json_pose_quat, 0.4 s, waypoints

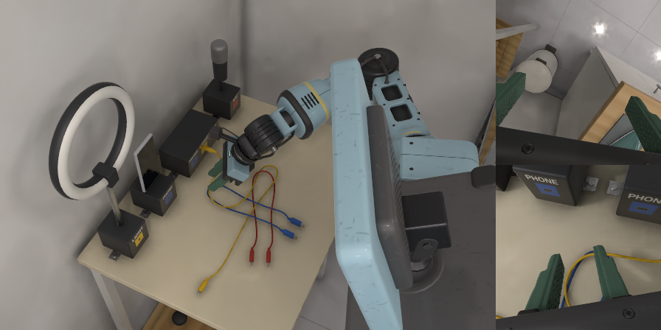R 519 -363 897, 58 10 -81, 18 -98 0, 34. L 289 321 1153, 0 0 -100, 0 100 0, 110. Base. Camera 286 466 2024, 11 -62 -78, -98 -17 0
{"right": {"position": [0.519, -0.363, 0.897], "rotation": [0.027, -0.947, -0.087, -0.307], "gripper": 0.034}, "left": {"position": [0.289, 0.321, 1.153], "rotation": [0.000, 0.000, -1.000, 0.000], "gripper": 0.110}, "base": [0.000, 0.000, 0.000]}

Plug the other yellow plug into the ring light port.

{"right": {"position": [0.505, -0.243, 0.892], "rotation": [0.105, -0.896, -0.319, -0.291], "gripper": 0.039}}
